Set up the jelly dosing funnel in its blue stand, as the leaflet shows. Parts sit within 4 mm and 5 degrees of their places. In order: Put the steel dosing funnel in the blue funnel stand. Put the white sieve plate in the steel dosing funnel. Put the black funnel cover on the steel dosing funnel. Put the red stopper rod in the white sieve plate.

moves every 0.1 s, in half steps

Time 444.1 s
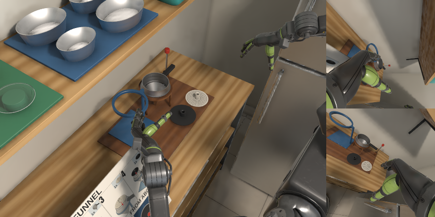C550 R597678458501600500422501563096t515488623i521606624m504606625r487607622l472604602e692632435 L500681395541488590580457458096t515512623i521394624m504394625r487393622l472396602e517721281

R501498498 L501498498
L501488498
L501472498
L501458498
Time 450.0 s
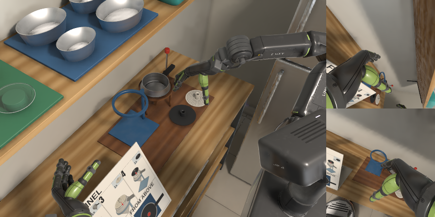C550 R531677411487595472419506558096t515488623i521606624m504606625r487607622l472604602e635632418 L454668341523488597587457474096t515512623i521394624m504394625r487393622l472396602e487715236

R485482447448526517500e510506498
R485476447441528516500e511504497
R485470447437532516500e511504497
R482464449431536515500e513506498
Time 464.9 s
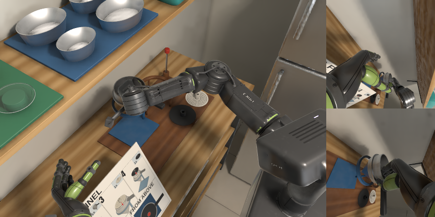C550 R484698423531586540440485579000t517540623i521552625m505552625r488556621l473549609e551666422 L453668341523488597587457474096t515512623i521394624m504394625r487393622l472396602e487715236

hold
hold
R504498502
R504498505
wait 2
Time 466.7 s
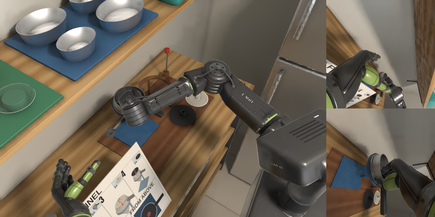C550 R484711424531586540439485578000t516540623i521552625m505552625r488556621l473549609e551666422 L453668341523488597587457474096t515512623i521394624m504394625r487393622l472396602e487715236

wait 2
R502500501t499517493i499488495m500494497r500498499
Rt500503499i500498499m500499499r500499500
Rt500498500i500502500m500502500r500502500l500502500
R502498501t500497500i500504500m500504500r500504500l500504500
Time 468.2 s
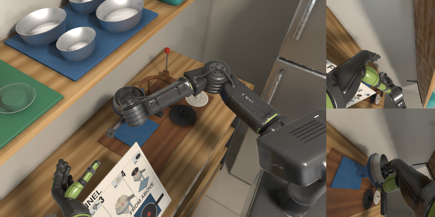C550 R484711424531586541439485578026t515526624i521567625m504567625r487568621l473569609e551666422 L453668341523488597587457474096t515512623i521394624m504394625r487393622l472396602e487715236

R503486499e500486496
R503476499e502470492
R501464498e501464489
R502454496e499466488
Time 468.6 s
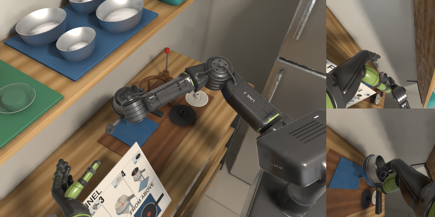C550 R483705423531586541439485578026t515526624i521567625m504567625r487568621l473569609e552660421 L453668341523488597587457474096t515512623i521394624m504394625r487393622l472396602e487715236

R502456496e501468489
R501464498e501470489
Re500480491
R502494501
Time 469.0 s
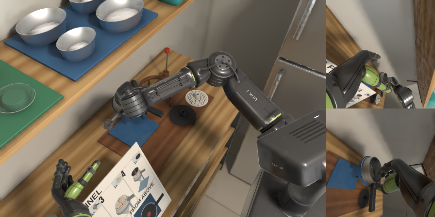C550 R483700423531586541439485578026t515526624i521567625m504567625r487568621l473569609e552654419 L453668341523488597587457474096t515512623i521394624m504394625r487393622l472396602e487715236

hold
hold
Ri500501500
Rt500494501i500509502m500493495r500497499
Rt500481502i498523502m500482481r501484489l502490497
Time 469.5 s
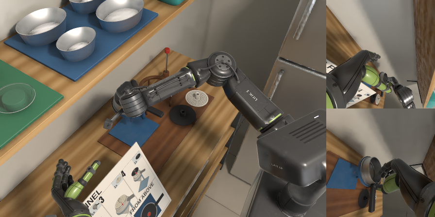C550 R483700423531586541439485578030t515523625i521573627m504563622r487566620l473569609e552654418 L453668341523488597587457474096t515512623i521394624m504394625r487393622l472396602e487715236

Rt500469500i495531500m501478465r502473470l505475483
Rt501469497i495528496m502486462r503476453l507470465
Rm501495471r502489463l505481459
Rt500490498r501499477l501495469
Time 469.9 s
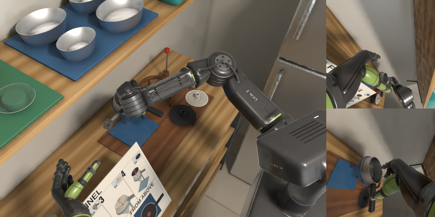C550 R483700423531586541439485578068t516490623i516601625m506544579r490539573l480538569e552654418 L453668341523488597587457474096t515512623i521394624m504394625r487393622l472396602e487715236

Rm500499493l500500487
Rr500501496l500501495
Rr500500498
R504490500t500509501i499492500l500501498
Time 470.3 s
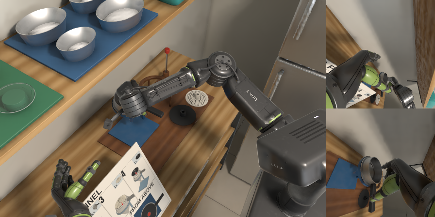C550 R483699423531586541439485578069t515488623i515601625m506543575r490540567l479539561e552654418 L453668341523488597587457474096t515512623i521394624m504394625r487393622l472396602e487715236

R506470501t500517501i499489500r500500499
R518464512500496500500i500490500
R547488539499488497500t500513500i500490499
R573512562499484497500t500513500i500489500
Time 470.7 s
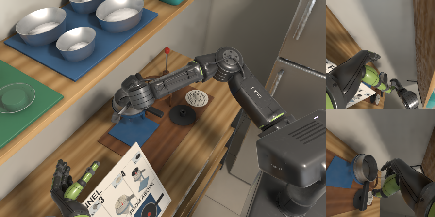C550 R489696428530586542435486574043t515507624i515586625m506543575r490540566l479539560e558652423 L453668340523488597587457474096t515512623i521394624m504394625r487393622l472396602e487715236

R584522572499482497500t500507500i500490500
R584524572497480496500t500505500e605518558
R580524570497480496500t500501500i500498500e608520549
R580524568499480497500t500509499i501491499m500500498r500500499l500500499e613526540
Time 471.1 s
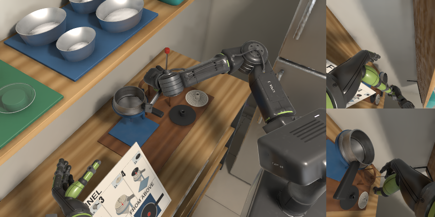C550 R507701445525585545424489564032t515514624i515579625m506543574r490540566l479539560e581656436 L454668341523488597587457474096t515512623i521394624m504394625r487393622l472396602e487715236

R581528566500480496500t500500501i500498500m500501500r499500500l500499500
R581532566500480496500t500501500i500501500
R578536567497478496500m500500501r500500501
R576544566497476496500
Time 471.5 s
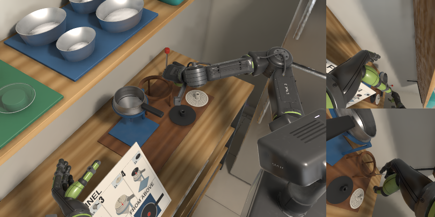C550 R523709459520585548414492550030t515516624i515578625m506544574r490540566l479538560e607666441 L454668341523488597587457474096t515512623i521394624m504394625r487393622l472396602e487715236

R573550562499476497500l500501500
R571556558500476496500
R568562555498474495500
R565566553498472495500
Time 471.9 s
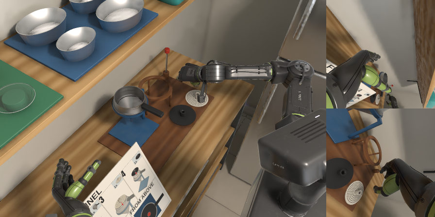C550 R538723473513585551406495533030t515516624i515578625m506543574r490540566l478539560e629677438 L454668341523488597587457474096t515512623i521394624m504394625r487393622l472396602e487715236

R561570551497472496500
R559572547497472496500
R553572542500472496500
R545564535499476497500
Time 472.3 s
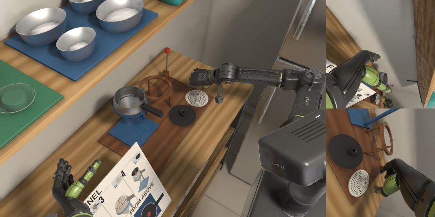C550 R550739483506586551401499512030t515516624i515578625m506543574r490540566l478539560e641683433 L454668341523488597587457474096t515512623i521394624m504394625r487393622l472396602e487715236

R533548527499482497500
R519528515501488498500
R509510505
hold
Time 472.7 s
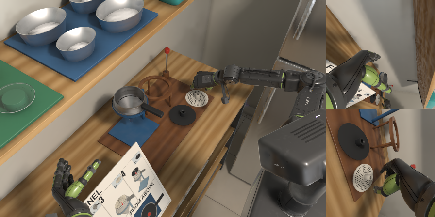C550 R553745487503586552400500505030t515516624i515578625m506543574r490540566l478539560e643684432 L454668341523488597587457474096t515512623i521394624m504394625r487393622l472396602e487715236

hold
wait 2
R500498496
R498496495
R498496495
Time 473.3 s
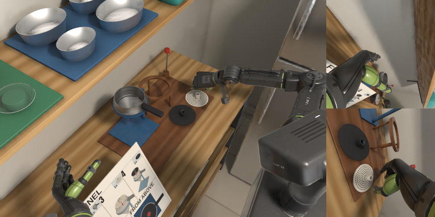C550 R553745486503586552400500505030t515516624i515578625m506543574r490540566l478539560e643684432 L454668341523488597587457474096t515512623i521394624m504394625r487393622l472396602e487715236

hold
hold
R499516497t500502500i500498500
R496534498t500505500i500495500
